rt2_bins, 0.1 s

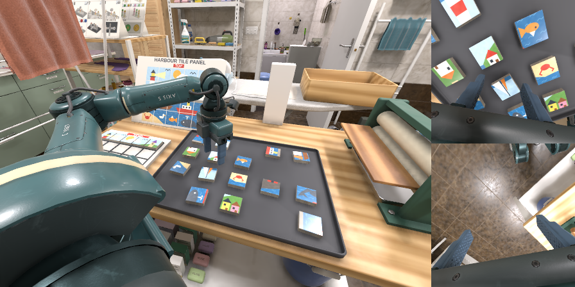R 380 -338 1098, 0 0 -100, 0 100 0, 110. L 372 395 866, 0 0 -100, -14 -99 0, 62. Base. Head 49 34. Camera 88 67 1196, 55 62 -56, 75 -66 0

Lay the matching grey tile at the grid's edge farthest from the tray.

0 128 128 128 128 128 128 0 136 107 126 127 127 148 111 128 128 128 128 128
